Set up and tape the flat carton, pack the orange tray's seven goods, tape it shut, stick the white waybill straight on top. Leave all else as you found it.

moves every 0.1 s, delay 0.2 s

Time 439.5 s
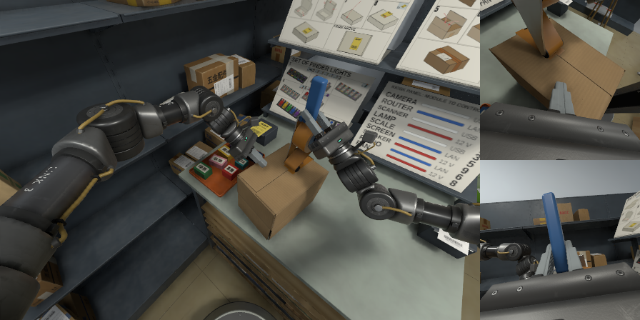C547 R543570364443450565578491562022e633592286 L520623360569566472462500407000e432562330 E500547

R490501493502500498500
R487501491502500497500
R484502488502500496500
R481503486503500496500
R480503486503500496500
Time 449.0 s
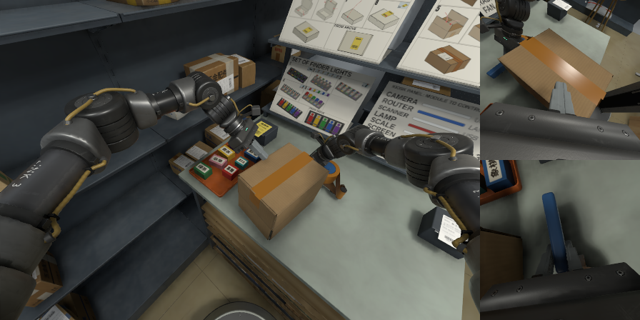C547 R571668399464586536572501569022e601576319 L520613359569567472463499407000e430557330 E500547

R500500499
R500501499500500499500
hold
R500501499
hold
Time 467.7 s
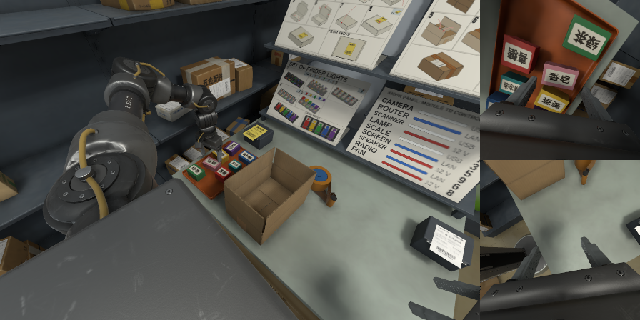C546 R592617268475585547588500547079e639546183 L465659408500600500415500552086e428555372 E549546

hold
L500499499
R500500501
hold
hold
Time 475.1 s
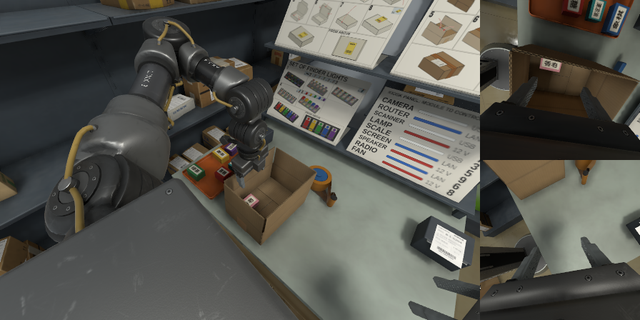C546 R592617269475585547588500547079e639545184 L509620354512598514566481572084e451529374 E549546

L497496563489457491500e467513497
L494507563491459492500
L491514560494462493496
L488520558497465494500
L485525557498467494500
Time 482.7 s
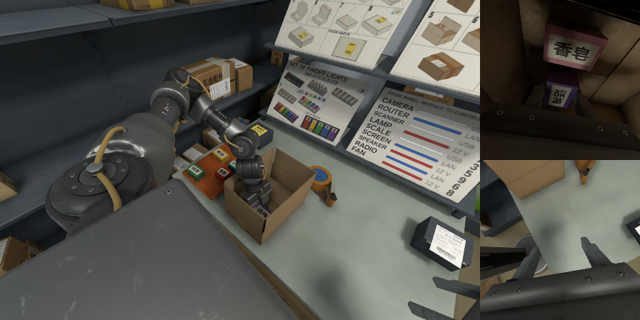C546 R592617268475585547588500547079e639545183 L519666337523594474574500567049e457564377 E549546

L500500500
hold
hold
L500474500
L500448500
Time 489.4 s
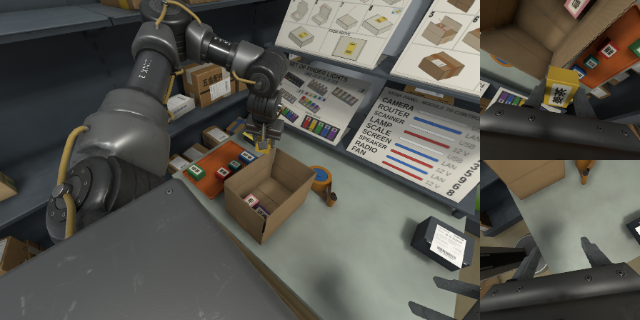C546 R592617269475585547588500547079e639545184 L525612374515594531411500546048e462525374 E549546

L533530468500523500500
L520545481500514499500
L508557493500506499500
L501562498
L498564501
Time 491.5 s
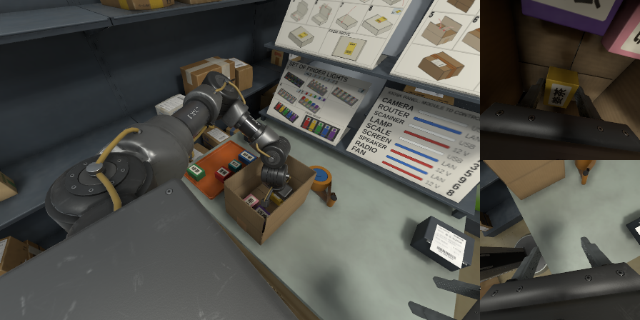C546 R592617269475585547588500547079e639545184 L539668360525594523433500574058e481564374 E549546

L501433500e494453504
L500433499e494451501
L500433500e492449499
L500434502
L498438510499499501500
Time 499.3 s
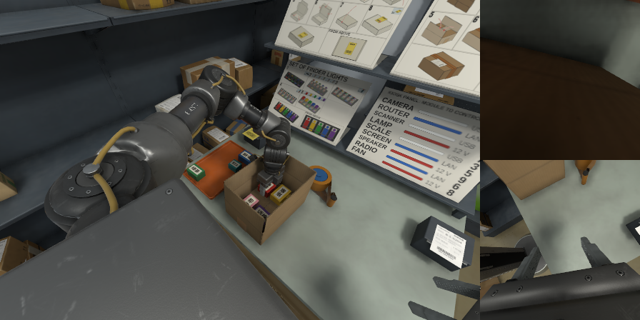C546 R592617269475585547588500547079e639545184 L528668368500600500574500567063e480561375 E549546

L499436500503500498500
L501435501506500495500
L501436503509499493500
L498438507509495492500
L492443512507488492500e469469497
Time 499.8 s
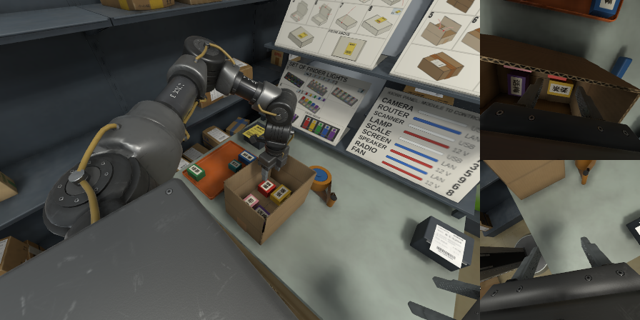C546 R592617269475585547588500547079e639545184 L529636369505600506574492567063e470539376 E549546

L480456522500473493500e462479497
L468472532494459494503
L462493538490452495500
L461509539490450497500
L462525536491451499500
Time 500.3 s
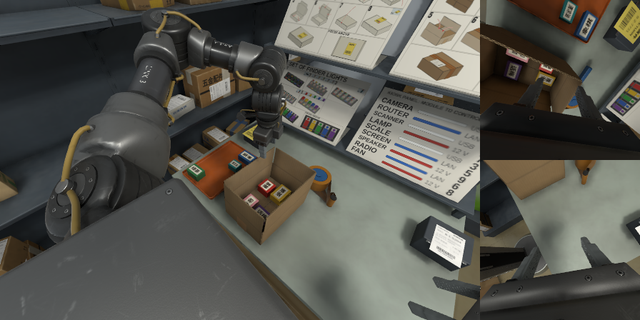C546 R592617269475585547588500547079e639545184 L520614379513598513538483591065e451532375 E549546

L465535533492453501500
L468543530493457502500e493521502
L471548527494461503500
L474552525495465503500
L477554522496469503500
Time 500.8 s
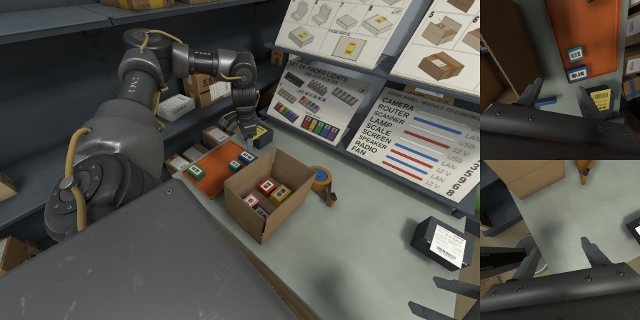C546 R592617269475585547588500547079e639545184 L502629396506600505459498591066e444543376 E549546

L483558516498477503500
L490556509499486502500
L496537504500494501500
L499515501
hold
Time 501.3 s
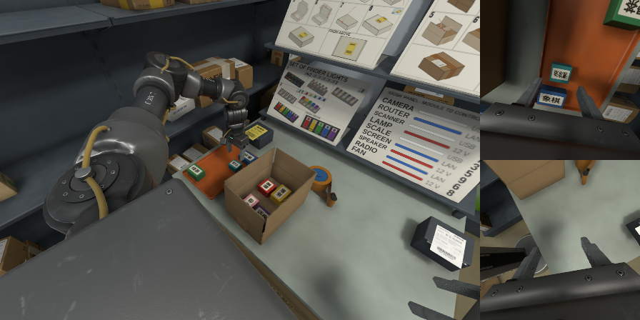C546 R592617268475585547588500547079e639545183 L493657404500600499425500566066e449556377 E549546

hold
hold
L502512499
L503524499500501500500
L502531499
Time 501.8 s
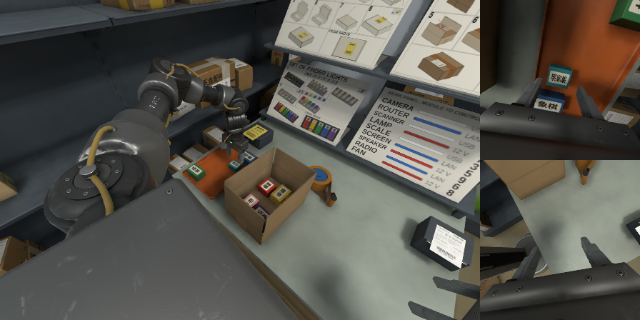C546 R592617269475585547588500547079e639545184 L493658405500600500425500566066e450557377 E549546

L501527500
L499517500
hold
L500501499
L501500499500500500471e502497500
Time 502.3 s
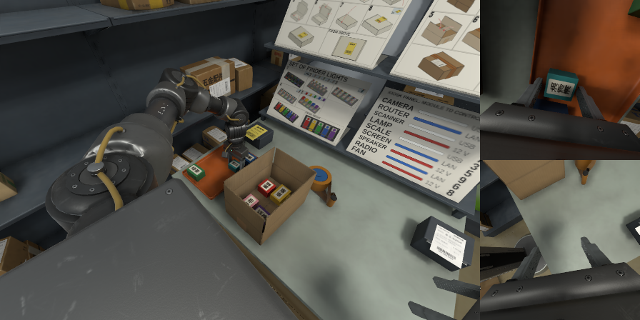C546 R592617269475585547588500547079e639545183 L494670404500600500426500567066e453563377 E549546

hold
hold
hold
L499499500
hold
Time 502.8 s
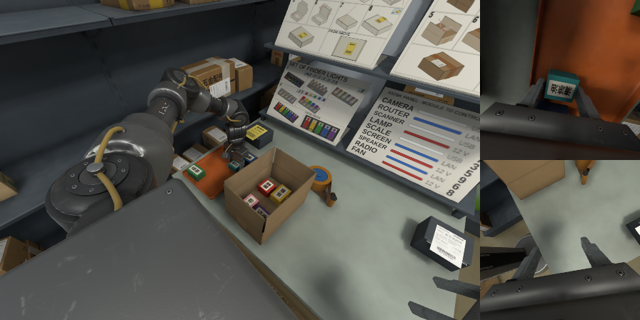C546 R592617269475585547588500547079e639545184 L494670404500600500426500567051e454563377 E549546

hold
hold
L501480500
L501459499
L504445495501501499500
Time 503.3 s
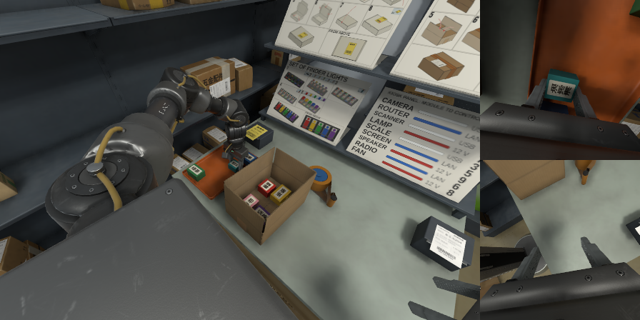C546 R592617268475585547588500547079e639545183 L494668404500600500426500567048e453561377 E549546

L506443489
L510441484501501499500
L513442481501501499500e489470497
L515443478501501499500
L517443475501501499500e497470497
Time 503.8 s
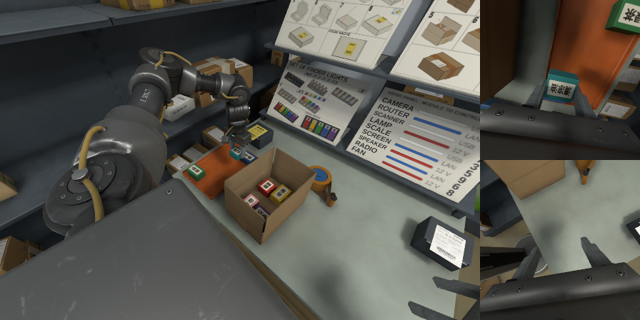C546 R592617269475585547588500547079e639545184 L498639399502600502427500568048e444547376 E549546

L519443472502501498500e501465496
L520446470502501498500e505459494
L522451467502502498500e508461493
L525454463502502498500e512462492
L528465458503502497500e518468493
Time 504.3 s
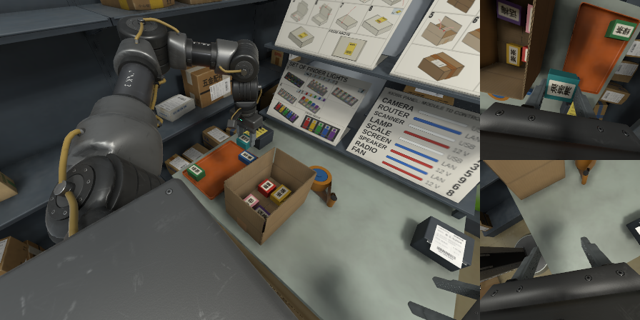C546 R592617269475585547588500547079e639545184 L507613385506600506428500570048e445530374 E549546

L531477453503502497500
L533495450503503496500
L533513452503503496500
L530531456503503497500
L525542463502502498500e549514502
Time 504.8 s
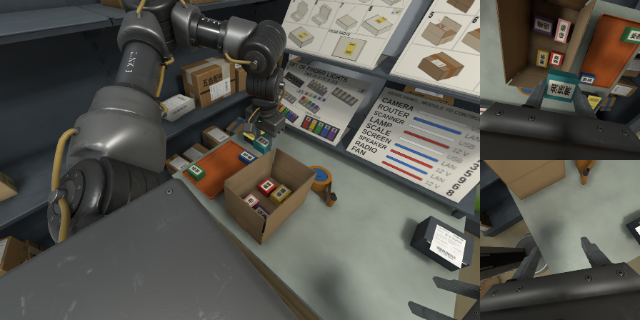C546 R592617269475585547588500547079e639545184 L522605363512599512431499572048e458520372 E549546

L515553475498501501500e541529504
L507558485495501504500e529540507
L500563493492500508500e523546507
L498565496491500509500e520545505
L497564499493500507500e517543502
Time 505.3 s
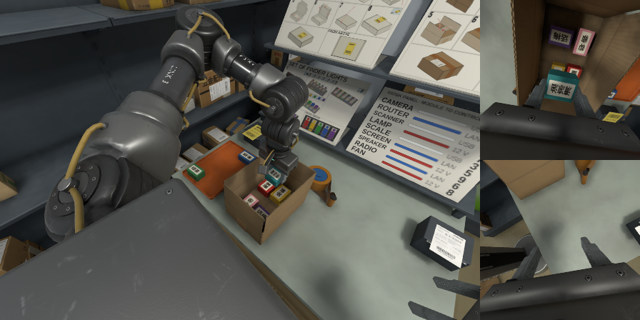C546 R592617269475585547588500547079e639545184 L529631351507599507433499574048e478535374 E549546

L498563499496500504500e514544500
Re500503500 L499560499e511542499
L499556499499500500500e509541497
L499544500e506530497
L499530501500500499510
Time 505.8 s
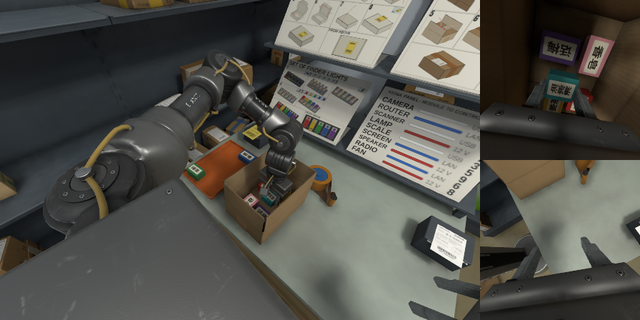C546 R592617269475585547588500547079e639545184 L528662350500600500433500574048e485556374 E549546

L500515501
hold
hold
hold
hold
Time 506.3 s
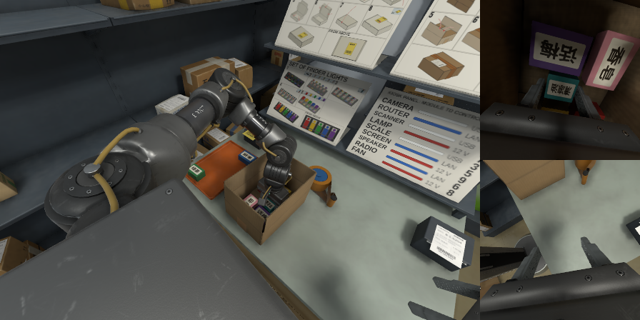C546 R592617269475585547588500547079e639545184 L528670350500600500433500574058e486562373 E549546

L500476500
L500451500
L501436500
L500437499501500499500
L501436501504500496500e488454499
L501438502507500494500
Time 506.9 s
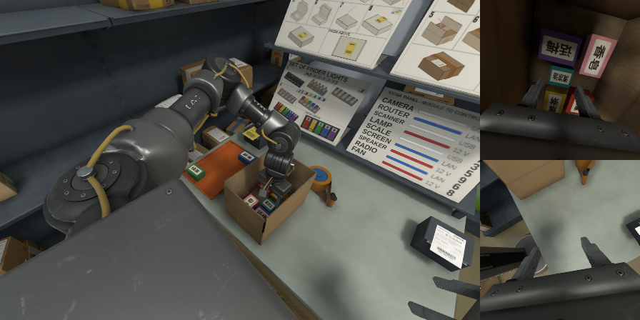C546 R592617269475585547588500547079e639546184 L528652350501600500433501574058e481548375 E549546

L499440504509500493500
L493447506507499495503
L475462512501497503500
L456481517493494512507
L442490518488492518500e464492501
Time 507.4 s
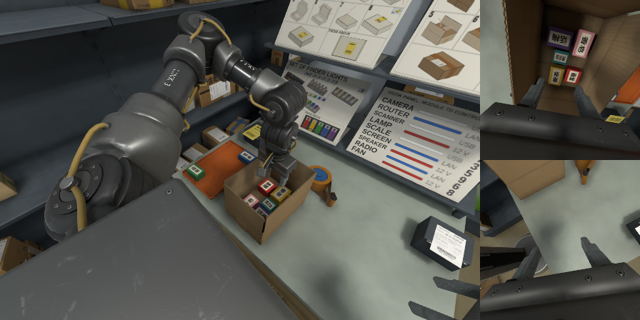C546 R592617269475585547588500547079e639545184 L526623352510599511432499573058e471529374 E549546

L436492514485492520504e468487498
L435491509487492520500e473487497
L435491506492492520505e479489497
L435493510501495519500e487487495
L437497519509499518506e492486495
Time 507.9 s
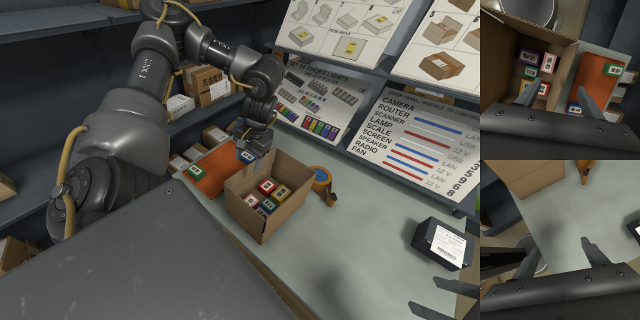C546 R592617268475585547588500547079e639545183 L497617359481598492425491565074e455524373 E549546

L446507532513504511500e486496497
L456517541512506503504e472510500
L463528543506506495500
L468536540499503488503
L469541537496501484500
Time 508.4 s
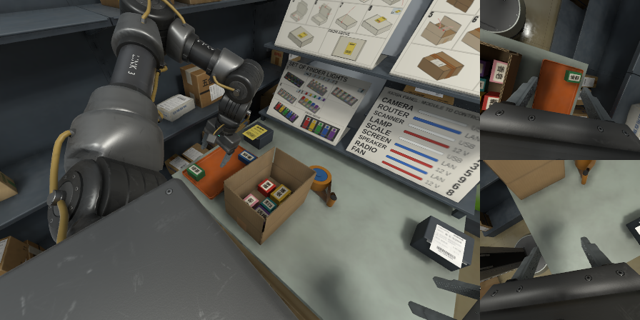C546 R592617269475585547588500547079e638545184 L471620373464593506429469563084e442525372 E549546

L469542533495500483500e431552485
L467542529497500483500e435556479
L465542525499499484503e445547475
L470546520501499488500e464532482
Re501500500 L480546513501500492500e486520491
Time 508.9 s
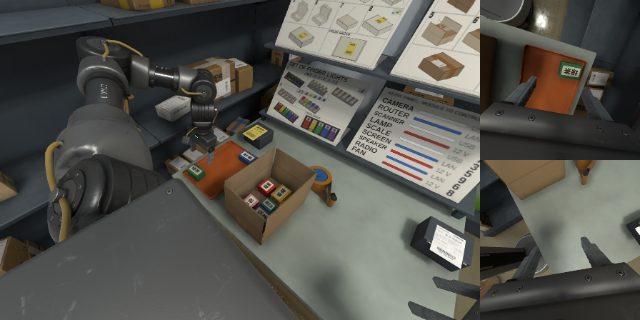C546 R592617268475585547588500547079e639546183 L456640389490600499425493566090e411549364 E549546

L489533507
hold
hold
hold
hold
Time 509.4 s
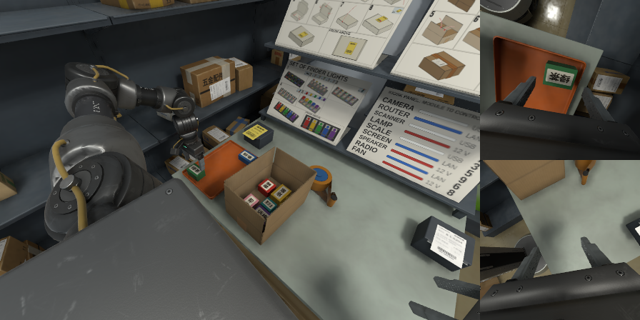C546 R592617268475585547588500547079e639545183 L449655394500600499424500565090e408553362 E549546

L500512500
Re501500500 L501524500500501500500e509506506
L501530499e513508507
L501528499e511509505
L500518500
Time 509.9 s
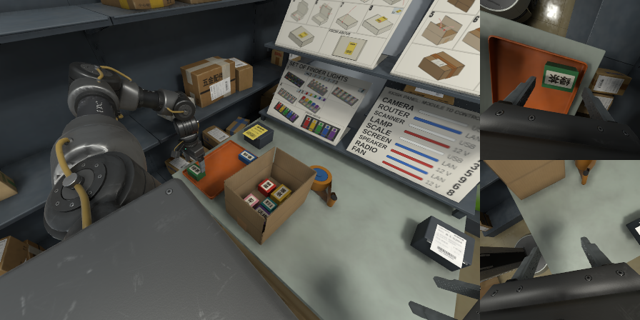C546 R592617269475585547588500547079e639545184 L449661394500600500425500566090e411555364 E549546

hold
hold
L500499499500500500468
hold
hold
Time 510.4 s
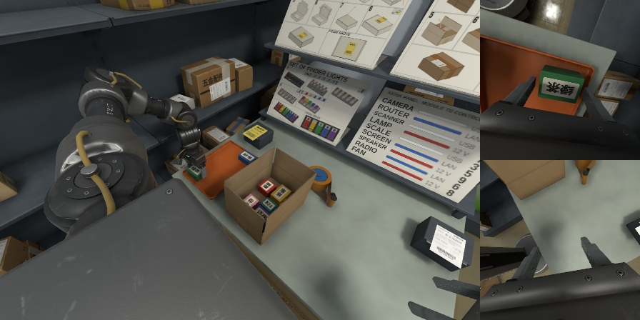C546 R592617269475585547588500547079e639546184 L449667394500600500425500566090e413557365 E549546

hold
hold
hold
hold
hold
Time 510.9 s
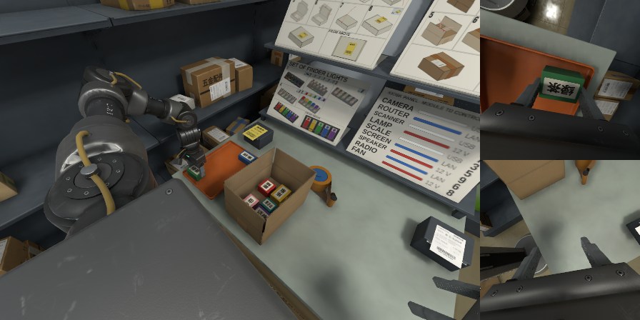C546 R592617269475585547588500547079e639546184 L449667394500600500425500566068e413557365 E549546

L501480500
L503460501500501500500
L513450506501505499500
L523453510501509498500
L536457515501514498500
L545459517501518498500
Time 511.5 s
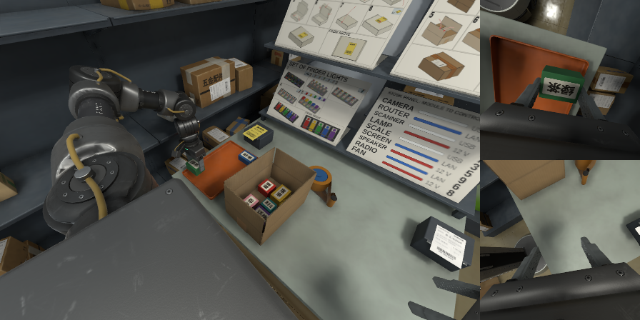C546 R592617269475585547588500547079e639546184 L452653395501600501428500569068e409554363 E549546

L550461516502521498500
L552461512502523498500
L552462508503524498500
L553462505503525497500e534478512
L553465501504526497500e533472509
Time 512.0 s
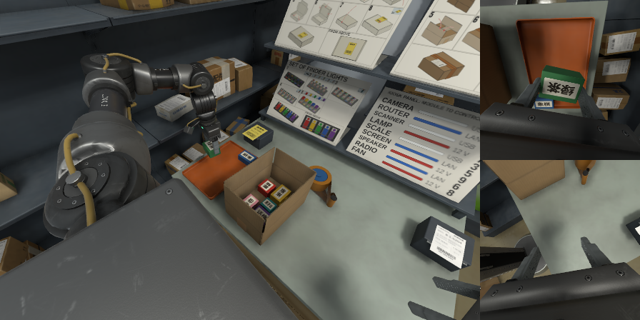C546 R592617269475585547588500547079e639546183 L475633402505600503455500589068e423548370 E549546

L554465497505528498500
L554469489505530499500
L555472482506532500500e537474504
L552479474507534500500e537474502
L549485467507535501500e535476500
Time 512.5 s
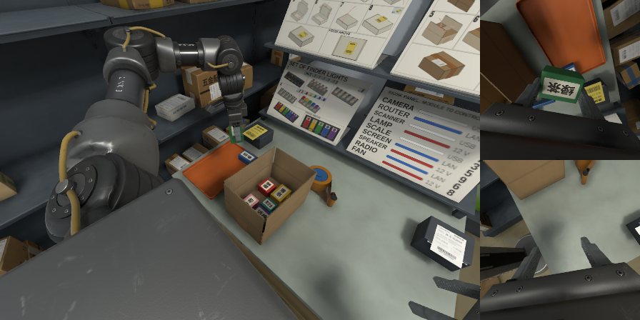C546 R592617269475585547588500547079e639545183 L502616400511599506502493600068e441535374 E549546

L544493459508534502500e534485500
L539500453508533503500e535490500
L531510451507530503500e534496500
L523520453505525504500e536501500
L513536466500517505500
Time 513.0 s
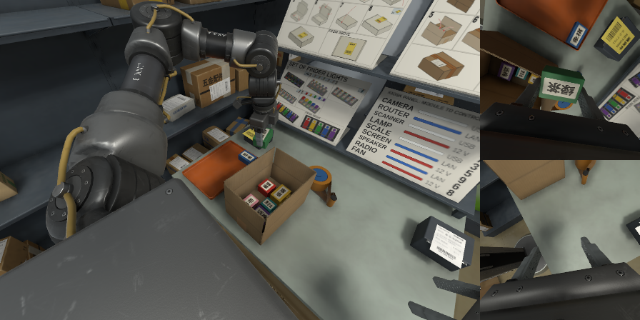C546 R592617269475585547588500547079e639545184 L523611383513598513553482583068e455528374 E549546

L505551481494508507500
L500561493491502507500
L498563498490500507500
L497561499493500506500
L497556499496500504500
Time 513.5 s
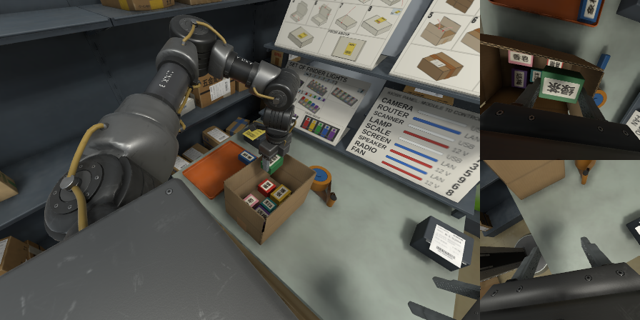C546 R592617269475585547588500547079e639546184 L529634368505600506574493567068e473540376 E549546

L499542499
L499529499499500500511
L500514500500500499500
hold
hold
